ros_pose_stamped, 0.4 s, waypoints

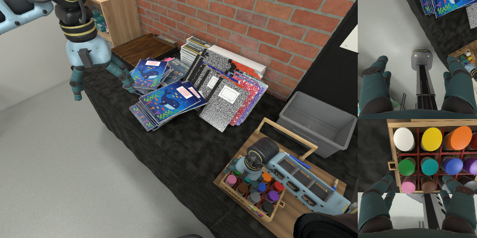R 317 -314 102, 1 0 -100, -81 -58 -1, 97, tips 19 -56 132, 19 57 132, -19 58 132, -19 -58 132. L 504 98 486, 0 0 -100, 0 -100 0, 112, tips 19 66 131, 19 -66 131, -19 -66 131, -19 66 131. Base. Camera 129 -16 778, 61 -14 -78, -21 -98 0
right_pose: {position: {x: 0.3167, y: -0.3140, z: 0.1016}, orientation: {x: -0.890, y: 0.456, z: -0.005, w: 0.002}}
right_gripper: {position: 0.0972}
right_thumb: {thumb_x: 0.0188, thumb_y: -0.0562, thumb_z: 0.1318}
right_index: {index_x: 0.0186, index_y: 0.0572, index_z: 0.1318}
right_middle: {middle_x: -0.0186, middle_y: 0.0577, middle_z: 0.1319}
right_ring: {ring_x: -0.0186, ring_y: -0.0575, ring_z: 0.1318}
left_pose: {position: {x: 0.5040, y: 0.0976, z: 0.4858}, orientation: {x: 1.000, y: 0.000, z: -0.001, w: 0.000}}
left_gripper: {position: 0.1117}
left_thumb: {thumb_x: 0.0186, thumb_y: 0.0661, thumb_z: 0.1310}
left_index: {index_x: 0.0186, index_y: -0.0661, index_z: 0.1310}
left_middle: {middle_x: -0.0186, middle_y: -0.0661, middle_z: 0.1310}
left_ring: {ring_x: -0.0186, ring_y: 0.0661, ring_z: 0.1310}
base: {forward: 0.0000, left: 0.0000, turn_left: 0.000}

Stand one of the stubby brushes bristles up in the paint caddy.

right_pose: {position: {x: 0.2882, y: -0.4267, z: 0.1015}, orientation: {x: -0.888, y: 0.460, z: -0.004, w: 0.000}}
right_gripper: {position: 0.0650}
right_thumb: {thumb_x: 0.0188, thumb_y: -0.0392, thumb_z: 0.1221}
right_index: {index_x: 0.0186, index_y: 0.0397, index_z: 0.1231}
right_middle: {middle_x: -0.0186, middle_y: 0.0401, middle_z: 0.1242}
right_ring: {ring_x: -0.0186, ring_y: -0.0401, ring_z: 0.1230}
left_pose: {position: {x: 0.5031, y: 0.0958, z: 0.4864}, orientation: {x: 1.000, y: 0.000, z: 0.000, w: 0.000}}
base: {forward: 0.0000, left: 0.0000, turn_left: 0.001}
